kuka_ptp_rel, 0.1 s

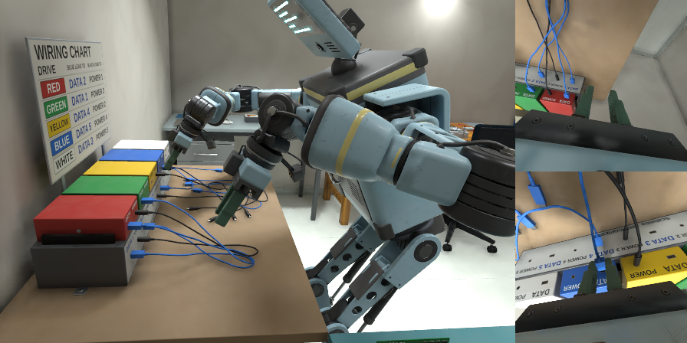R joints 112 27 -87 95 57 -80 71, 620 -99 931, 50 0 -86, 0 100 1, 16. L joints 103 87 -65 131 75 -78 45, 451 391 1003, 49 1 -87, 0 100 1, 28. Torso joints 403. Base. Camera 458 948 1288, -11 -93 -34, -99 10 5

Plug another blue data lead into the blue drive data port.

R: PTP_REL {A1 -0.05, A2 -0.08, A3 0.06, A4 -0.66, A5 0.07, A6 0.28, A7 -0.52}
R: GRIP(0.0)
L: PTP_REL {A1 0.00, A2 -0.08, A3 -0.01, A4 -0.06, A5 -0.02, A6 -0.03, A7 0.00}
